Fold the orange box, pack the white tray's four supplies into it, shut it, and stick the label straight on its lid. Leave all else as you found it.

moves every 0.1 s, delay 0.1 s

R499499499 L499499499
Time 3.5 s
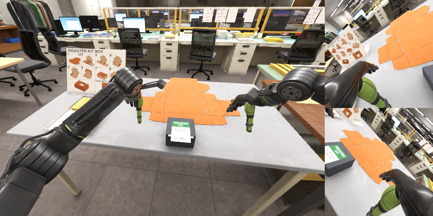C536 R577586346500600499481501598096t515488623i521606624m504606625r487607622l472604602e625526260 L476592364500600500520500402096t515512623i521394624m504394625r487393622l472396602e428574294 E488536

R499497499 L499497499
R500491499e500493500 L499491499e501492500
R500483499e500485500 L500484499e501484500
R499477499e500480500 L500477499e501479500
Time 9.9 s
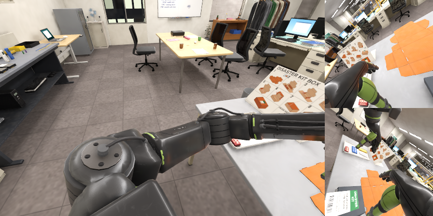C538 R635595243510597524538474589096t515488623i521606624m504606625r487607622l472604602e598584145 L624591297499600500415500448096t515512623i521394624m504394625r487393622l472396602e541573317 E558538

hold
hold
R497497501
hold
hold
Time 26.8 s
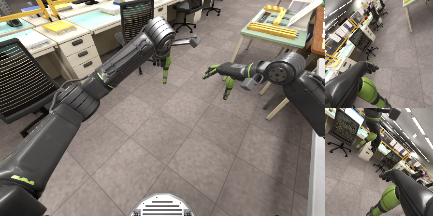C550 R556590350485597521445474580096t515488623i521606624m504606625r487607622l472604602e620579267 L505586369500600500499500400096t515512623i521394624m504394625r487393622l472396602e443568310 E500550

B513503486
B518503481
B523504477
B527505472
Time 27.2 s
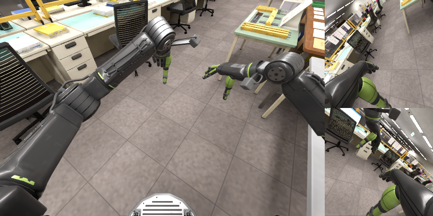C550 R556590351485597521445474580096t515488623i521606624m504606625r487607622l472604602e620579268 L505586370500600499499499400096t515512623i521394624m504394625r487393622l472396602e444568310 E500550

B531505467
B535506463
B539507459
B543507455
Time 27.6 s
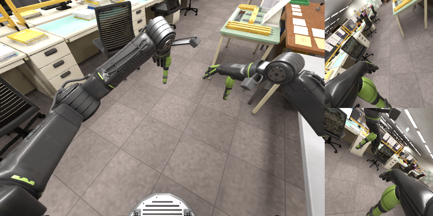C550 R556590350485597521445474580096t515488623i521606624m504606625r487607622l472604602e620579268 L505586370500600500499500400096t515512623i521394624m504394625r487393622l472396602e444568310 E500550

B546507452
B549508449
B552508446
B554508443
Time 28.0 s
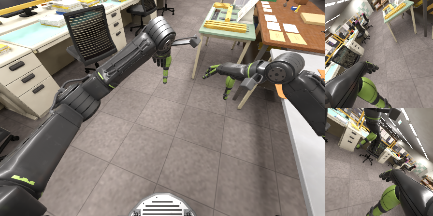C550 R556590350485597521445474580096t515488623i521606624m504606625r487607622l472604602e620579267 L505586370500600500499500400096t515512623i521394624m504394625r487393622l472396602e444568310 E500550

B556508442
B557509440
B559509438
B560508437
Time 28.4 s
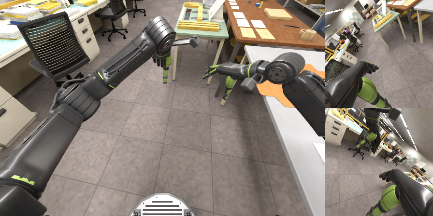C550 R556590350485597521445474580096t515488623i521606624m504606625r487607622l472604602e620579267 L505586369500600499499499400096t515512623i521394624m504394625r487393622l472396602e443568305 E500550

B560508437
B560509438
B560509438
B559509438
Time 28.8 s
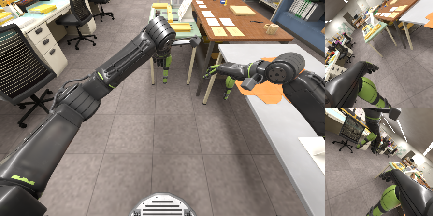C550 R556590350485597521445474580096t515488623i521606624m504606625r487607622l472604602e621579267 L505586369500600499499499400096t515512623i521394624m504394625r487393622l472396602e444568309 E500550

B558509439
B556508441
B554508443
B552508445
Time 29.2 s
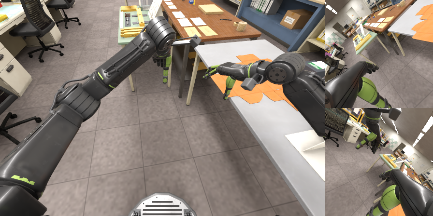C550 R556590350485597521445474580096t515488623i521606624m504606625r487607622l472604602e621579266 L505586369500600499499499400096t515512623i521394624m504394625r487393622l472396602e444568309 E500550

B550508448
B547507451
B543507454
B540507458
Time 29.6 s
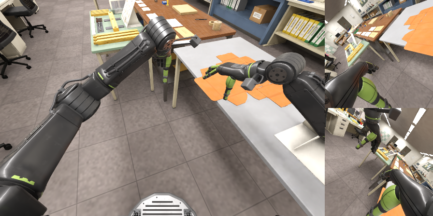C550 R556590350485597521445474580096t515488623i521606624m504606625r487607622l472604602e621579266 L505586369500600499499499400096t515512623i521394624m504394625r487393622l472396602e444568309 E500550

B536506462
B532505466
B528505471
B524505475
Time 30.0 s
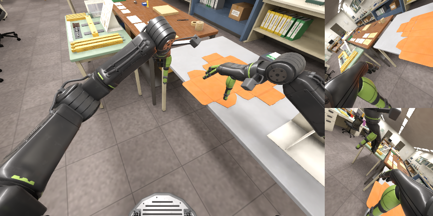C550 R556590350485597521445474580096t515488623i521606624m504606625r487607622l472604602e620579266 L505586369500600499499499400096t515512623i521394624m504394625r487393622l472396602e444568309 E500550

B519504480
B514503485
B510502490
B505501495
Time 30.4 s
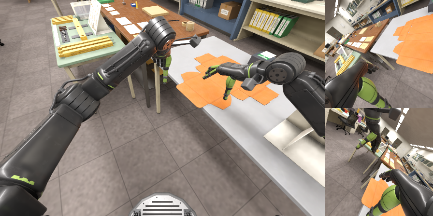C550 R556590350485597521445474580096t515488623i521606624m504606625r487607622l472604602e621579266 L505586369500600499499499400096t515512623i521394624m504394625r487393622l472396602e444568309 E500550

B503501497
B505504493
B511509486
B518514478
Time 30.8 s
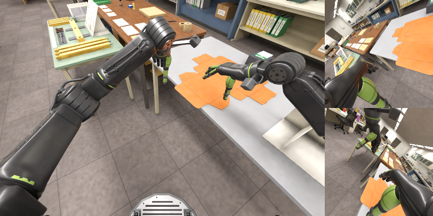C550 R556590350485597521445474580096t515488623i521606624m504606625r487607622l472604602e619579268 L505586370499600500499500400096t515512623i521394624m504394625r487393622l472396602e443568311 E500550

B524518471
B529522465
B534525459
B539528453
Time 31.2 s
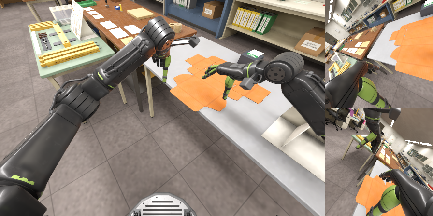C550 R556590351485597521445474580096t515488623i521606624m504606625r487607622l472604602e620579268 L505586370500600499499499400096t515512623i521394624m504394625r487393622l472396602e444568310 E500550

B544531448
B548534443
B551536439
B553538436
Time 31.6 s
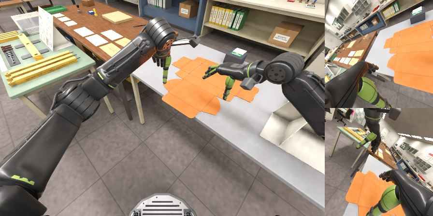C550 R556590351485597521445474580096t515488623i521606624m504606625r487607622l472604602e620579268 L505586370500600499499499400096t515512623i521394624m504394625r487393622l472396602e444568310 E500550

B556539434
B558540432
B558541430
B558541430
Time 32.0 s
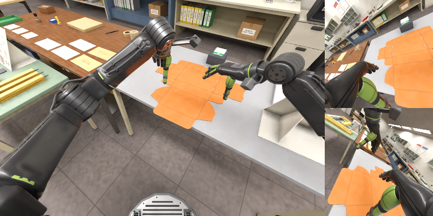C550 R556590350485597521445474580096t515488623i521606624m504606625r487607622l472604602e621579267 L505586370500600499499499400096t515512623i521394624m504394625r487393622l472396602e444568310 E500550

B559540431
B558540432
B555539434
R500499499 B553537436
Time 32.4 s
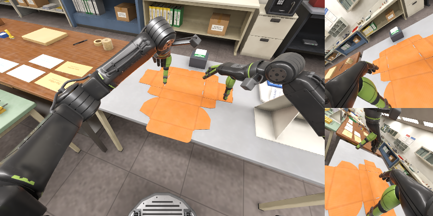C550 R556590350485597521445475580096t515488623i521606624m504606625r487607622l472604602e621579267 L505586369500600499499499400096t515512623i521394624m504394625r487393622l472396602e445568309 E500550

B550535440
B547533444
B543531449
B538528454
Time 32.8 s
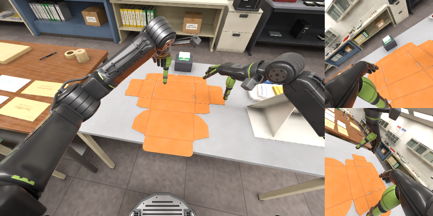C550 R556590350485597521445474580096t515488623i521606624m504606625r487607622l472604602e621579266 L505586369500600499499499400096t515512623i521394624m504394625r487393622l472396602e444568309 E500550

B533524460
B528520466
B522517473
B516513480
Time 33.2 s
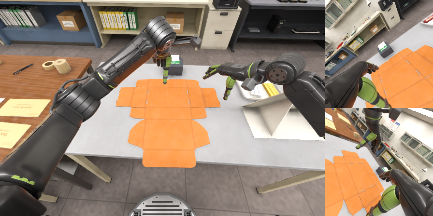C550 R556590350485597521445475580096t515488623i521606624m504606625r487607622l472604602e621579266 L505586369500600499499499400096t515512623i521394624m504394625r487393622l472396602e444568309 E500550

B510508487
B505504494
hold
hold
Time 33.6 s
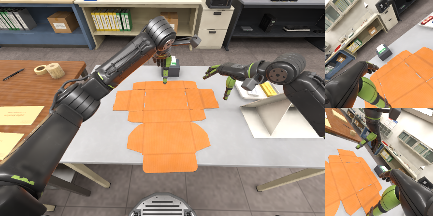C550 R556590350485597521445474580096t515488623i521606624m504606625r487607622l472604602e621579266 L505586369500600500499500400096t515512623i521394624m504394625r487393622l472396602e444568309 E500550

hold
hold
hold
hold
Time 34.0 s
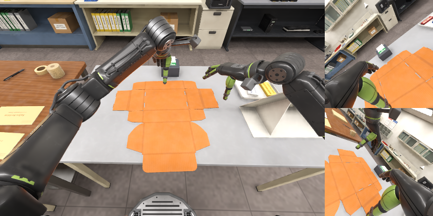C550 R556590350485597521445474580096t515488623i521606624m504606625r487607622l472604602e620579267 L505586369500600499499499400096t515512623i521394624m504394625r487393622l472396602e444568309 E500550

hold
hold
R501507503500502500500t500509501i500491501m500491500r500491500l500493504 L487507509503501500500t500491501i500509501m500509500r500510500l500507504
R503516508500504500500t500512501i500488501m500488500r500488500l500491505 L475516521506501500500t500489501i500512501m500512500r500512500l500509505
R503520510500504500500t500514501i500487500m500488500r500488500l501491504 L468520525507501499500t500486501i500513500m500512500r500512500l501509504
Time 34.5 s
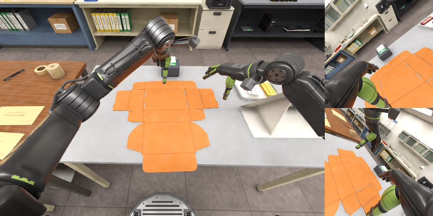C550 R557592351485597521447474581091t515493624i521599626m504601625r488601622l472600604e619581267 L501588373499600502498502400092t515507624i521401626m504399625r488399622l472400604e439570309 E500550

R503519509500504499500t500512500i500489500m500488500r500488500l501490504 L469519525507501499500t500488500i500511500m500512500r500512500l501510504
R504519508500504499500t500512500i500488500m500488500r500488500l500492502 L470519524508501499500t500488500i500512500m500512500r500512500l500508502
R504519508500504500500t500512500i500488500m500488500r500488500l500486501 L471519523508502499500t500488500i500512500m500512500r500512500l500514501
R504519509500504500500t500501500i500499500m500499500r500494500l500494500 L471519524508502500500t500499500i500501500m500501500r500506500l500506500
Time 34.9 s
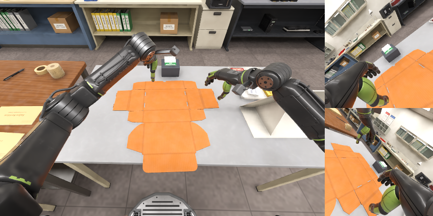C550 R559601356487597521452475584059t515510624i521583625m504585625r488585622l473587609e618584266 L489597384501599513497513401060t515491624i521417625m504415625r488415622l473413609e431576305 E500550

R503519509500504499500t500511499i500495500m500498500r500495500l500495500 L470519524508501500500t500489499i500505500m500502500r500505500l500505500
R504519509500505499500t500503500m500495500r500496500l500498500 L470519524507501499500t500497500m500505500r500504500l500502500
R504519509500505500500t500503500m500495500l500497500 L470519524507501499500t500497500m500505500l500503500
R503518509500504500500i500499500m500498500 L470519524508501499500t500499500m500501500
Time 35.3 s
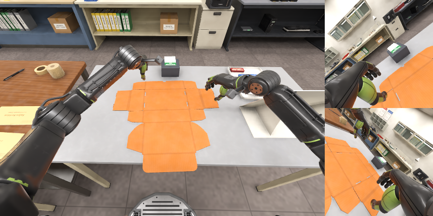C550 R561610360489597522457476587046t515517624i521577625m504579625r488578622l472580609e616588266 L477606396502597523494523403047t515483624i521423625m504421625r488422622l473420609e425580302 E500550

R503519508500504500500t501515498i500492499m500497499 L470519524508501500500t501483497i500509499m500503499e493504496
R503519508501504500500t500501500i500499500m500499500 L471519524508501500500t500499500i500501500m500501500e496502498
R503520508500503499500i500502500m500498500 L471519524508502499500i500498500m500502500
R502520507500503499500 L472521523507502499500
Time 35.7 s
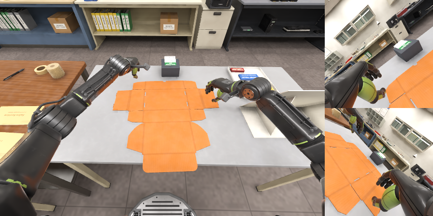C550 R563619364490597522462475589038t515522624i521573625m504577625r488577622l472579609e614591267 L464615407503594534492534406037t515477624i521427625m504423625r488423622l472421609e423581301 E500550

R502520505500503500500t500497500 L473524522507501499500
R501521503 L481529516505500499500
R499520502 L489532508503500500500t500501500
R499512500 L496521503502500500500
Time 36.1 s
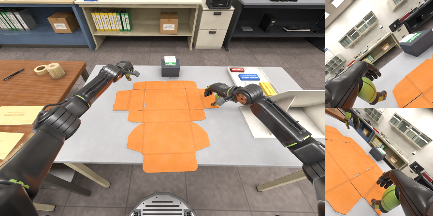C550 R564629367491597522465476591044t515518624i521577625m504576625r488577622l472579609e611595266 L454627416504591541491541409043t515482624i521424625m504424625r488423622l472421609e429583302 E500550

R499502499501501499500 L499507500
hold
R499498499500500500500
hold
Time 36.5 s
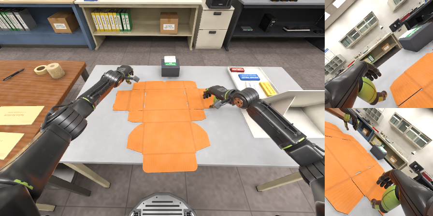C550 R564630367492597523466476591044t515518624i521577625m504576625r488577622l472579609e611595266 L454631417504590542491543410044t515483624i521424625m504424625r488423622l472421609e430583302 E500550

hold
hold
hold
L499497497
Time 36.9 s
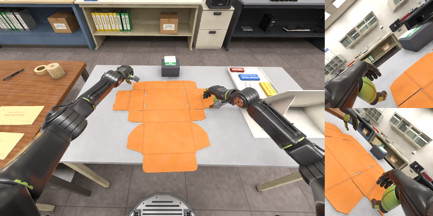C550 R564630367492597523465476591044t515517624i521577625m504576625r488577622l472579609e611595266 L454631417504590542491543410044t515483624i521424625m504424625r488423622l472421609e430583302 E500550

L499496497
hold
hold
R497507497 L497508496500501500500
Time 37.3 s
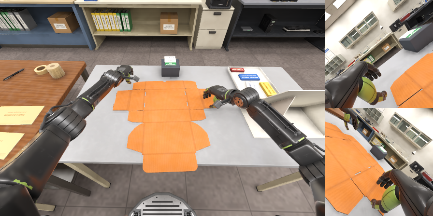C550 R564630367492597523465476591044t515517624i521577625m504576625r488577622l472579609e611595266 L454630417504590542491543410044t515483624i521424625m504424625r488423622l472421609e430584302 E500550

R494515496 L495516495
R494516497 L494517495
R497511499 L497512497
R498509499 L499510497
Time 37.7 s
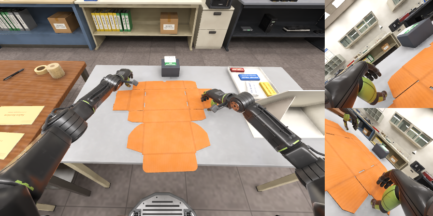C550 R562636366491597523465476591044t515517624i521577625m504576625r488577622l472579609e609597266 L452636415504591542491542410044t515483624i521424625m504424625r488423622l472421609e430585301 E500550

R499508499 L501507497
L501504497
L500504498
R499501500 Lt501503501
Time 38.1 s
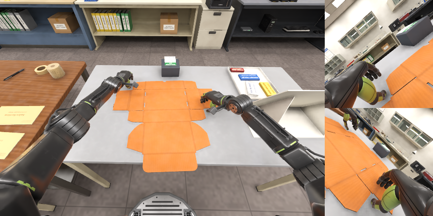C550 R562639367491597523465476591043t515518624i521577625m504576625r488577622l472579609e608599266 L452638416505590543491543410042t514480624i521424625m504424625r488423622l472421609e432586302 E500550

hold
R499501501t500499500 L500503498t501504501
R496501504500501500500 L502503491499500500500
R494502508500502500500t500499501 L504503484498500500500t502506500
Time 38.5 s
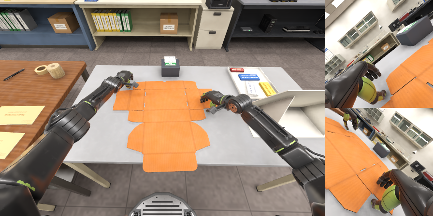C550 R561639368492597522466476591044t515517624i521577625m504576625r488577622l472579609e607599267 L452638414505591542490542410040t514479624i521424625m504424625r488423622l472421609e430587301 E500550

R495502508500502500500 L500502478497500500500
R498502507500502500500 L496502473496500500500t501508501
R500503508501502500500 L492502468496503501500e466507480
R501503510501503500500t500503500 L490502464495506501500t500507501
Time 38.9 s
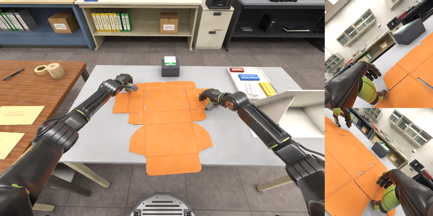C550 R560638371492597523469476592046t515515625i521577625m504576625r488577622l472579609e605599270 L452638404504593538488538408043t516481624i521424625m504424625r488423622l472421609e419592294 E500550

R499503511502503500500 L489503462495508501500t500507500
R498503512502503500500 L490504461494509501500
R497503512502503501500t500503499 L492505460494509501500t499506500
R496503511502503501500 L493504460494509501500
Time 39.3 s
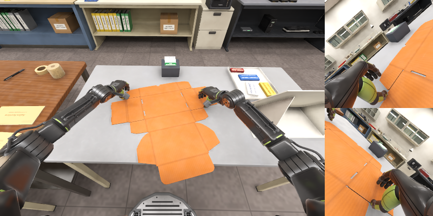C550 R560639377493597524473475593044t515517625i521577625m504576625r488577622l472579609e601600273 L448639388507595530477531408044t516482624i521424625m504424625r488423622l472421609e403591285 E500550

R494502510503503500500 L494504460494510501500
R492501510503503500500 L495504460495510502500t499507501
R491501510502503501500t500500501 L496504459497510501500
R491501510502503501500 L497504458498510500500e475489477
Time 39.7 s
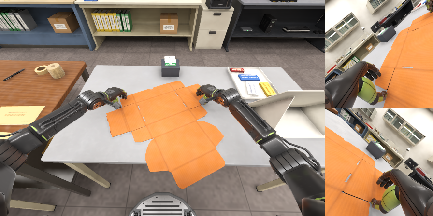C550 R557639381493596527477472593042t515519624i521577625m504576625r488577622l472579609e596602276 L446639371509597524463525411043t515482624i521424625m504424625r488423622l472421609e391587275 E500550

R490502509502503500500 L498504458499509500500e477488477
R488502509t501499500 L499504459499509500500
R487502509501502500500 L501505459499509500500
R486502509502503500500t502498500 L502505459499509500500t501507500
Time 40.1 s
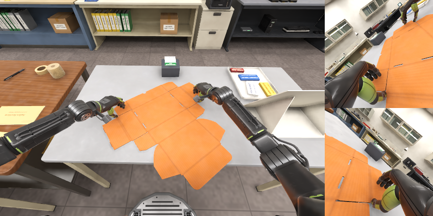C550 R552638386494595529480470593042t514519624i521577625m504576625r488577622l472579609e591603280 L445639355512597522452525416043t513482625i521424625m504424625r488423622l472421609e382582266 E500550

R486502510502503501500 L505505458499510501500
R486502512502503501500t503498501 L508505458499510500500
R485502512502504500500t503498501 L511505460499512500500t503509500
R484502512502504500500 L513505460499513500500
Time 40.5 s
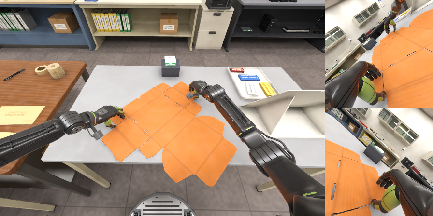C550 R546638391495595532484468593043t514518624i521577625m504576625r488577622l472579609e583603284 L448639339515597520439525425043t512482624i521424625m504424625r488423622l472421609e377577259 E500550

R483503511502503501500 L514505461499513500500t505508501
R482503510502503501500 L515505461499513500500
R480503509502503500500t503497500 L517505461499513500500t506507501
R479503509502503500500 L518505461499513499500
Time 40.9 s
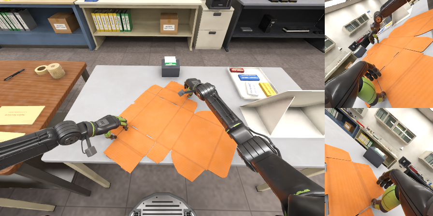C550 R539638396496594534488466593043t514519624i521577625m504576625r488577622l472579609e574603288 L455639323517597517426524438045t512483624i521424625m504424625r488423622l472421609e374573255 E500550

R478503511502503501500t504496500 L521505463499512499500t507507501
R477503512502503501500t504496501 L524505466499511499500
R475503512502503500500 L527506467499511500500t508505501
R473503511502502500500 L528506469499510500500
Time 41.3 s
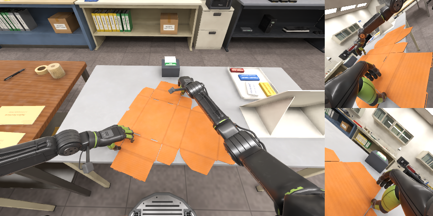C550 R529638402497593537492463593043t515518624i521577625m504576625r488577622l472579609e563601292 L464639310520597514416524451047t513485624i521424625m504424625r488423622l472421609e374573254 E500550

R473503509502501500500 L529506472499509499500t509503501
R475503507502501500500t504496501 L528506475499508499500
R478504506 L524506480499506499500t508502501
R482504504t504495501e486490506 L519506485499504499500t506502501
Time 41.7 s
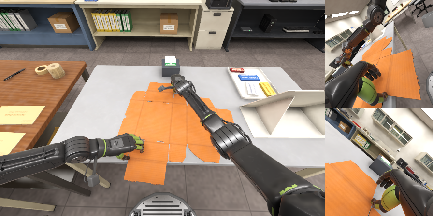C550 R518637406498592539492461592042t515519625i521577625m504576625r488577622l472579609e553596296 L475639300521597511411524461047t516485624i521424625m504424625r488423622l472421609e377579256 E500550

R490504501t504494500e494494504 L512506490t505501501
hold
Lt505500501
hold
